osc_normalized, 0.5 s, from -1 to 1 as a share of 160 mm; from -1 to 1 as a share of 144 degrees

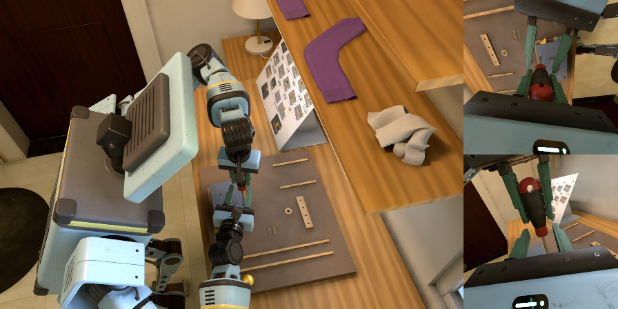R 416 -1 197, 33 94 -5, 94 -33 1, 46. L 422 15 230, 0 1 -100, -94 34 0, 33. Base. Camera 370 -632 1152, 3 63 -78, 99 -14 -7

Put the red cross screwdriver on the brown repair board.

[0.011, 0.045, 0.001, 0.000, 0.000, 0.000, 0.74, 0.000, 0.000, 0.000, 0.000, 0.000, 0.000, 0.63, 0.000, 0.000, 0.000]
